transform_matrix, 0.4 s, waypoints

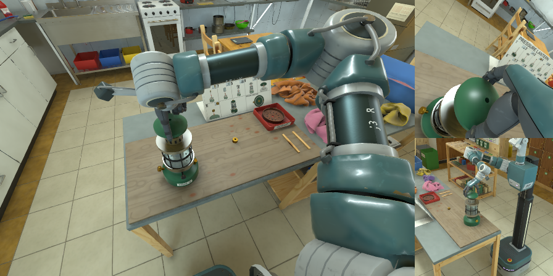R 503 -49 287, 2 0 -100, 97 -26 2, 93, tips 13 -7 124, 24 101 125, 7 102 125, -10 43 56, -22 42 51. Base. Head -20 48. Camera 128 -30 622, 63 -23 -74, -34 -94 0
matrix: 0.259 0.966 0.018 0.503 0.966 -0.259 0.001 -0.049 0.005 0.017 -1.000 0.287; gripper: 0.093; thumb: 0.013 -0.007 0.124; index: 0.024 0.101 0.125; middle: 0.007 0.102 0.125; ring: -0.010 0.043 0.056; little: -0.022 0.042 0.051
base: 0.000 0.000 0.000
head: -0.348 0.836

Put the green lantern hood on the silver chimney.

matrix: 0.258 0.966 0.010 0.504 0.966 -0.258 -0.006 -0.049 -0.003 0.011 -1.000 0.282; gripper: 0.078; thumb: 0.013 0.014 0.126; index: 0.024 0.088 0.127; middle: 0.006 0.092 0.126
